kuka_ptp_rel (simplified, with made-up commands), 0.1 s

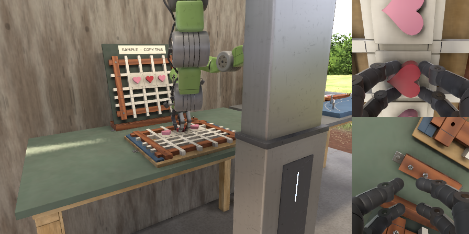R joints -4 25 35 40 137 124 20, 623 -161 964, 0 1 -100, -50 86 1, 14, tips 19 -15 147, 18 15 147, -18 15 147, -18 -15 147. L joints -26 -12 29 89 129 136 -26, 398 43 891, 0 0 -100, 100 -2 0, 20, tips 19 17 146, 18 -19 146, -18 -18 146, -18 17 146. Torso joints 819. Base. Camera -524 587 1210, 85 -47 -24, -50 -87 -3

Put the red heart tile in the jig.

R: PTP_REL {A1 0.00, A2 -0.06, A3 0.05, A4 0.03, A5 -0.02, A6 0.04, A7 -0.02}
R: GRIP(14.0)
L: PTP_REL {A1 -0.01, A2 -0.07, A3 0.15, A4 0.05, A5 -0.15, A6 0.21, A7 -0.14}
L: GRIP(24.4)
L: SET_index({index_x 0.0, index_y -1.2, index_z 0.1})
L: SET_middle({middle_x 0.0, middle_y -1.2, middle_z 0.2})
